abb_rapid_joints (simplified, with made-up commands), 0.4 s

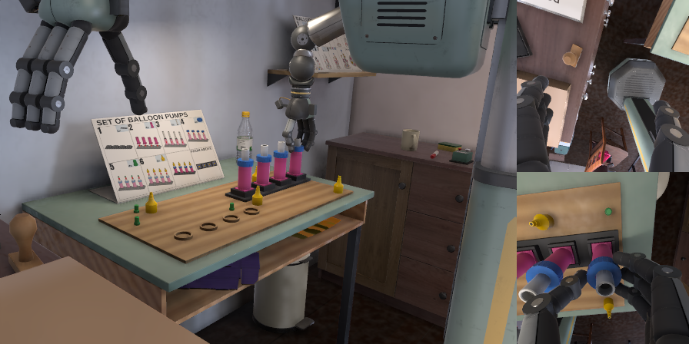R joints 98 73 -125 89 -62 2 -150, 447 -536 117, 0 -1 -100, -24 -97 1, 38, tips 0 -27 144, 23 21 145, 0 28 147, -23 20 145. L joints 156 74 -147 141 -84 16 -120, 333 353 323, 0 0 -100, 0 -100 0, 126, tips 0 76 145, 23 -74 147, 0 -74 147, -23 -74 147. Torso joints 715. Base. Camera -74 724 398, 44 -86 -26, -88 -47 5
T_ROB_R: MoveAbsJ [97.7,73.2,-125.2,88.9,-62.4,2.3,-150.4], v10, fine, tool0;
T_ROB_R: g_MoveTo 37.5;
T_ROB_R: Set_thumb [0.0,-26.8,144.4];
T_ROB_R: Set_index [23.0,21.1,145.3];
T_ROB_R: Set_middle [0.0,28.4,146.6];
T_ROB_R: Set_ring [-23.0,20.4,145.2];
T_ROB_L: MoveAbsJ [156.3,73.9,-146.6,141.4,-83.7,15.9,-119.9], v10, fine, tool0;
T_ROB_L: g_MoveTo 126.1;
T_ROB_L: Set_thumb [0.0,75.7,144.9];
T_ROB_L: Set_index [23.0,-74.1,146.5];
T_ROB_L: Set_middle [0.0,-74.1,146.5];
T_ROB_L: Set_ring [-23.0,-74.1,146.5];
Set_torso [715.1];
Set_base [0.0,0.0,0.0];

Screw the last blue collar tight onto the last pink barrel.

T_ROB_R: MoveAbsJ [92.5,74.1,-118.2,88.7,-64.3,0.8,-105.0], v80, fine, tool0;
T_ROB_R: g_MoveTo 23.2;
T_ROB_R: Set_thumb [0.0,-24.8,144.4];
T_ROB_R: Set_index [23.0,22.4,145.9];
T_ROB_R: Set_middle [0.0,22.4,146.6];
T_ROB_R: Set_ring [-23.0,21.4,146.2];
